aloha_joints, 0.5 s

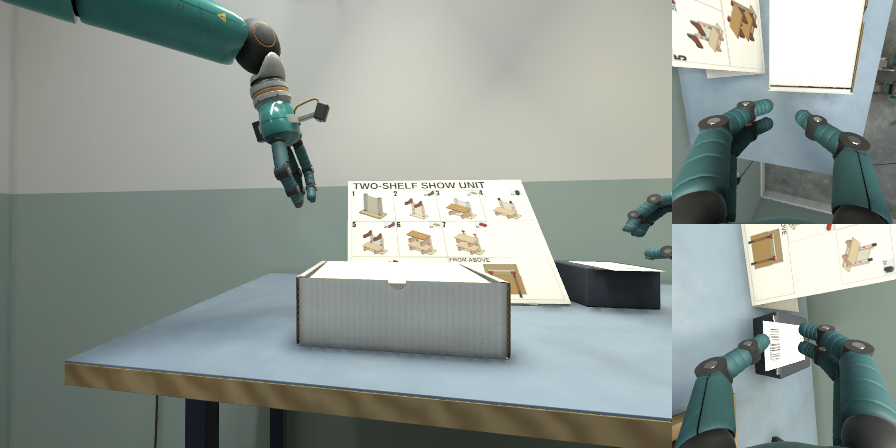R joints 88 86 -62 65 141 -45 -34, 710 -420 130, 67 51 -53, 63 -2 78, 31, tips 0 -25 145, 12 24 146, -12 23 147. L joints 139 65 -96 82 -63 74 -137, 615 147 202, 20 -24 -95, -98 0 -21, 24, tips 0 21 145, 12 -20 146, -12 -20 146. Torso joints 375. Base. Camera 183 15 151, 99 17 1, 17 -99 0
[2.425, 1.141, -1.674, 1.436, -1.107, 1.293, -2.398, 0.19, 0.000, 0.021, 0.145, 0.012, -0.020, 0.146, -0.012, -0.020, 0.146, 1.534, 1.508, -1.079, 1.137, 2.468, -0.783, -0.597, 0.25, 0.000, -0.025, 0.145, 0.012, 0.024, 0.146, -0.012, 0.023, 0.147, 0.375, 0.000, 0.000, 0.000]

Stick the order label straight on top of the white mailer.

[2.424, 1.141, -1.674, 1.436, -1.107, 1.293, -2.398, 0.19, 0.000, 0.022, 0.145, 0.012, -0.020, 0.146, -0.012, -0.020, 0.146, 1.488, 1.492, -1.055, 1.122, 2.497, -0.764, -0.652, 0.25, 0.000, -0.025, 0.145, 0.012, 0.024, 0.146, -0.012, 0.024, 0.147, 0.375, 0.000, 0.000, 0.000]
